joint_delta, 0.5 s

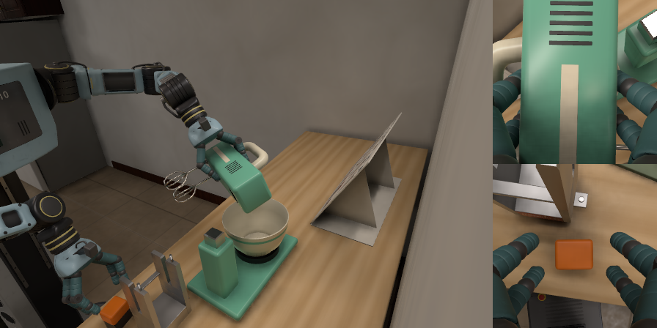R joints 77 37 -115 123 -145 76 17, 410 -106 103, 45 -4 -89, -10 -100 0, 64, tips 19 -40 131, 19 40 131, -19 40 131, -19 -39 131. L joints 79 48 -79 100 -119 67 -85, 612 169 287, 56 -15 -82, -67 -66 -34, 64, tips 18 36 129, 19 -45 131, -19 -45 131, -19 36 131. Torso joints 772. Base. Camera 881 -399 625, -32 82 -47, 94 32 -8

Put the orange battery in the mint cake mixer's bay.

R470484486462469478509499t500503500i500498500m500498500r500502500 L501502501504500501501485t500460485i501567465m501568464r501441465 B500500500
